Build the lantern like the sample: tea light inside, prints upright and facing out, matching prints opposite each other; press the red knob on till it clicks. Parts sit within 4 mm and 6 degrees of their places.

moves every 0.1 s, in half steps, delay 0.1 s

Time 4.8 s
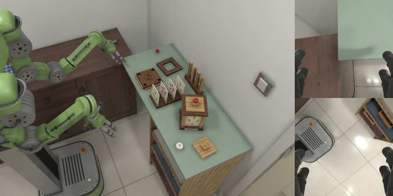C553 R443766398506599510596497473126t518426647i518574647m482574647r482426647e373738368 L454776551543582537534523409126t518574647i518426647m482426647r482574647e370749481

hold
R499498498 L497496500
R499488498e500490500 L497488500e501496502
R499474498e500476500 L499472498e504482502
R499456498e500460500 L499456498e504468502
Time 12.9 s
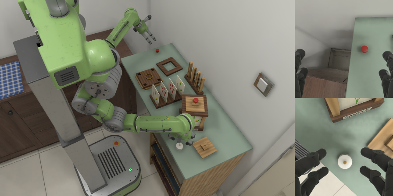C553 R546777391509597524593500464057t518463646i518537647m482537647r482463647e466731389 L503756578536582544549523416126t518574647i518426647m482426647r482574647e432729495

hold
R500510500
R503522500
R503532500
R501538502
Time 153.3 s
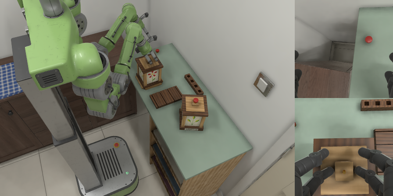C553 R509750511538591516541500409049t518467646i518533647m482528646r482472646e467714429 L495753578529587540549523416126t518583642i518417641m482417641r482583642e433726496

hold
Rm500502500r500498500
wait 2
R499484496t500502500i500497500m500496500r500504500 L510508497499500498500t500492505i500505503m500506504r500494504
R501468494t500507499i500490498m500490498r500510498 L525522496498502497500t500486505i500510505m500512505r500488505
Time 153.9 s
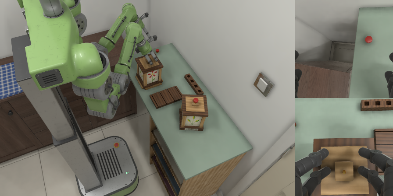C553 R509750511538591516541500409049t518467646i518533647m482533647r482467647e467714429 L495753578529587540549523416126t518583642i518417641m482417641r482583642e433726496

R507458482503498500500t500502499i500496499m500496499r500504499 L546542497494504489500t500486504i500511505m500513505r500487505
R516460465506498501500t500499500i500501500m500502500r500498500 L562558498491508485500i500510503m500512502r500487502
R530478437510494503500t500497501i500505501 L570568496489510479500t500498500i500509501m500510501r500489501
R543496411516492505500 L575572496487512477500t500501500i500512500m500512500r500488500
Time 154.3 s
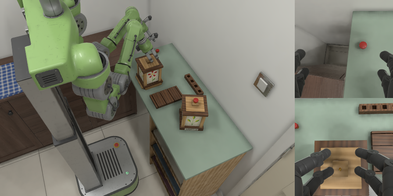C553 R510743508537591519542502409041t518470646i518528646m482528646r482472646e467712426 L504761578535587536548516414124t518568647i518428646m482430647r482570647e435727497

R549510397519490505500 L572570495489512479500t500499500i500512500m500512500r500489500
R550516394519492505500 L568562496491510482500t500494500i500512500m500512500r500489500
R545528405516492505500e487532411 L550548497495506486500t500489500i500512500m500512500r500489500
R536540419515492506500 L533532497498504491500t500489500i500512500m500512500r500489500
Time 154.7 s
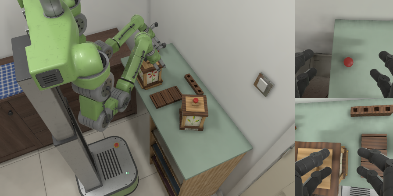C553 R520744490533589533547515413046t518469647i518531646m482531646r482469646e467721407 L519776577549584525542502409108t518566647i518442646m482444647r482556647e439728502

R523542447510494503500 L516514498t500490500i500512500m500512500r500489500
R512534473 L504502499t500491500i500512500m500512500r500488500
R503520490 Lt500491500i500512500m500512500r500488500
R499508496 Lt500491500i500512500m500510500r500489500
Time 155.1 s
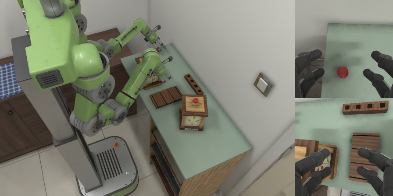C553 R526752478529587541550522417046t518469647i518531646m482531646r482469646e464726396 L524780577553582523540500409080t518553647i518456646m482458647r482543647e441728504

Lt500490500i500505500m500505500r500495500
Lt500490500i500505500m500504500r500496500
Lt500489500m500502500
Lt500496500i500508499m500508499r500492499
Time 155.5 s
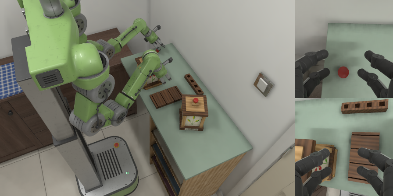C553 R526753478529587540550522416046t518469647i518531646m482531646r482469646e464726395 L524780578553582523541500409059t518541647i518466647m482467647r482533647e441728504

Lt500484496i500527492m500526492r500474492
L499496496t500496500i500500501m500499500r500501500
Li500493501r500507501
Li500486503
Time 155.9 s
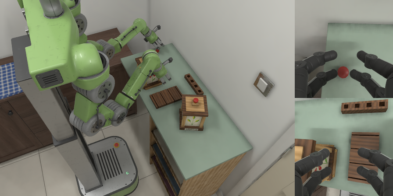C553 R526753478529587540550522416046t518469647i518531646m482531646r482469646e464726395 L524780577553582523541500409029t518527645i518483643m482483643r482518643e441728504

L499498498
hold
L499504498
L499514498
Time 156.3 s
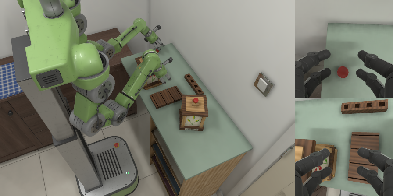C553 R526753478529587540550522416046t518469647i518531646m482531646r482469646e464726395 L524780577553582523540500409046t518531647i518469646m482469647r482531646e441728504

L497526500
L497534500
L499534498
L499528498
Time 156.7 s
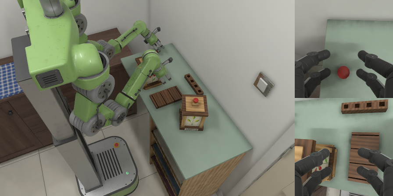C553 R526753478529587540550522416046t518469647i518531646m482531646r482469646e464726395 L524785578553582523540500409046t518531647i518469646m482469647r482531646e441729504

L499518498
hold
hold
L499498496
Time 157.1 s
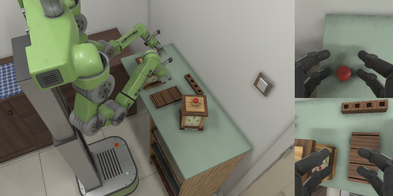C553 R526753478529587540550522416046t518469647i518531646m482531646r482469646e464726395 L524790578553582523541500409046t518531647i518469646m482469647r482531646e441729504

hold
hold
Lt500497500i500502500m500503500r500498500
Lt500491500i500508500m500508500r500492500
Lt500487500i500511500m500512500r500489500
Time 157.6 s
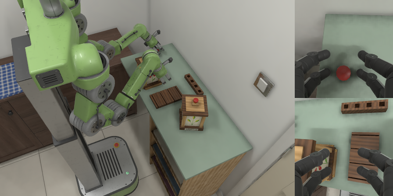C553 R526753478529587540550522416046t518469647i518531646m482531646r482469646e464726395 L524790578553582523541500409045t518531647i518469646m482469647r482531646e441730504

Lt500492500i500511500m500512500r500489500
Lt500494500i500504500m500505500r500496500
Li500504500m500504500r500496500
Lt500496499i500503499m500505499r500496499
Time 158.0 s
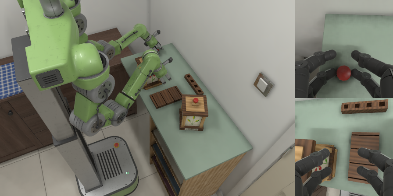C553 R526753478529587540550522416046t518469647i518531646m482531646r482469646e464726395 L524790578553582523541500409023t518519647i518480646m482480647r482521646e441730504

Lt500491496i500512496m500514495r500487495
L499496498t500486494i500519492m500522491r500479491
L499482498t500503501i500499501m500502500r500497500
L499460496500504500500i500493504r500497501
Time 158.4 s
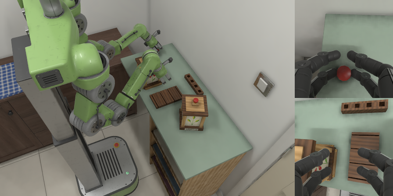C553 R526753478529587540550522416046t518469647i518531646m482531646r482469646e464726395 L524790578553582523540500409003t518510643i518490643m482482646r482519646e441729504

L496432488500514500500
L493412480500528500500t500503501r500495500
L490402465500544500500m500504499
L487400450500556500500r500495499
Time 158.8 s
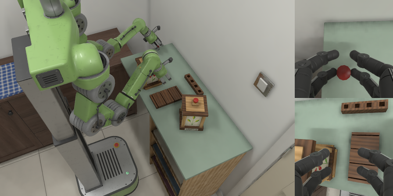C553 R526753478529587540550522416046t518469647i518531646m482531646r482469646e464726395 L523778576555582518532500405017t518517647i518484647m482480647r482520648e440728504

L483410435500562500500m500505499r500494499e496482508
L481418423500564500500m500505498r500494498e500486507
L479432413498564501500m500506498r500494498
L478438409498564501500r500494498
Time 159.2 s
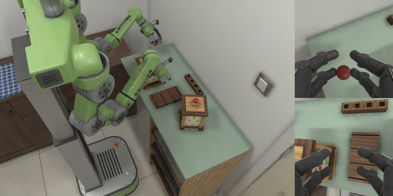C553 R526753478529587540550522416046t518469647i518531646m482531646r482469646e464726395 L520760563557582496491501400018t518517647i518483647m482480648r482519648e439725505

L477448401498566501500m500507498r500494498
L476454397498566501500r500493498
L475460395498564501500m500508498r500493497
L477460394498564501500m500508497
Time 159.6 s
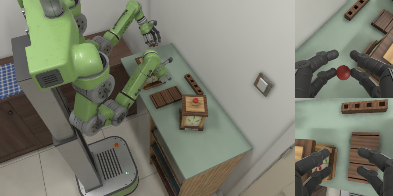C553 R526753478529587540550522416046t518469647i518531646m482531646r482469646e464726395 L516749543550582472449501414018t518517647i518483647m482480647r482519648e439720503

L477462394498566501500m500509497r500493497
L478462396497564502500r500492497
L479468397496552501500m500509497
Re501502502 L478476403497538500500e485456461
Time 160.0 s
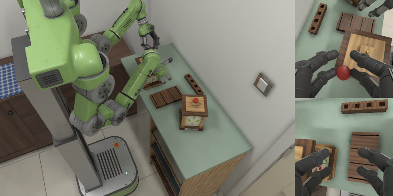C553 R526753478529587540550522416046t518469647i518531646m482531646r482469646e464726395 L510741522532582454417501444018t518517647i518483647m482481647r482519647e439713498

L482494428498522501500m500510497r500491497
L490510457
R499500498501500502500 L495514481
R500500500 L498506494m500511497r500490497
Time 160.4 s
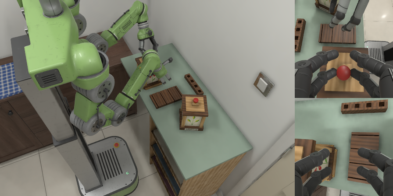C553 R526753478529587540550522416046t518469647i518531646m482531646r482469646e464726395 L507740507523582448409500459018t518517647i518483647m482481647r482519647e436708491

hold
Lm500511496
hold
Lm500512496r500489497
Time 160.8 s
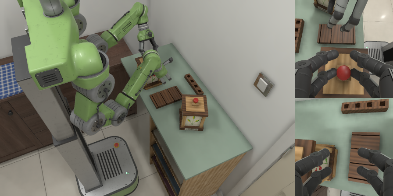C553 R526753478528587540550523416046t518469647i518531646m482531646r482469646e464726395 L507741507523582448409500459018t518517647i518483647m482481647r482519647e436709491

hold
Lr500488496
Lm500512496
hold
Lm500513496r500487496
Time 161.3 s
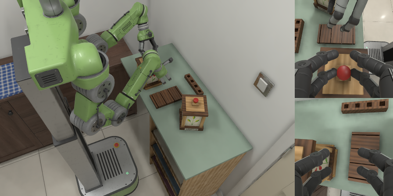C553 R526753478528587540550523416046t518469647i518531646m482531646r482469646e464726395 L507741507523582448409500459018t518517647i518483647m482481647r482519647e436709491

L498498497
L496500498
L496500501499500498500m500513495r500487495
L496502501m500514495r500486495
L497502500
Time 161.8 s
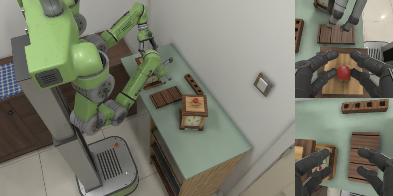C553 R526753478528587540550523416046t518469647i518531646m482531646r482469646e464726395 L507741507523582447409500459018t518517647i518483647m482481647r482519647e435709491

L499504498
L499504498r500486495
L498508497r500485495
L498514497m500515495
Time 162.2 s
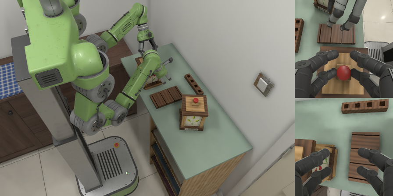C553 R526753478528587540550523416046t518469647i518531646m482531646r482469646e464726395 L507742507524581447409500459018t518517647i518483647m482481647r482519647e435709491

L499512498
L499506498m500515494
Lr500484494
Lm500516494
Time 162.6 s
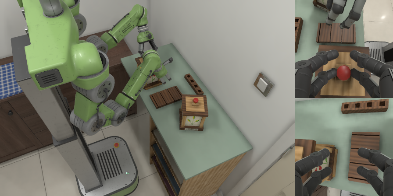C553 R526753478528587540550523416046t518469647i518531646m482531646r482469646e464726395 L507744507524581447409500459018t518517647i518483647m482481647r482519647e435711491

hold
Lt500506500i500494500m500510495r500490495
Lt500510500i500490500m500504496r500495496
Lm500503496r500497496
Lm500502497r500498497
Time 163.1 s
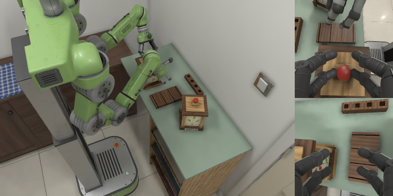C553 R526753478528587540550523416046t518469647i518531646m482531646r482469646e464726395 L507744507524581447409500459027t518522647i518479647m482481646r482519646e435711491

Lm500501498r500500498
Lm500500499r500501499
Lm500498500r500502500
Lm500497501r500503501
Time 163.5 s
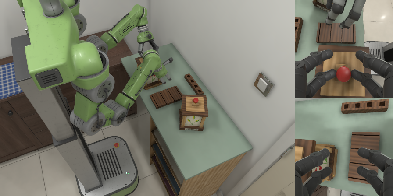C553 R526753478528587540550523416046t518469647i518531646m482531646r482469646e464726395 L507744507524581447409500459037t518527647i518473647m482480644r482520644e435711491

Lm500496502r500504502
Lm500495502r500505502
Lm500496502r500504502
Lm500497501
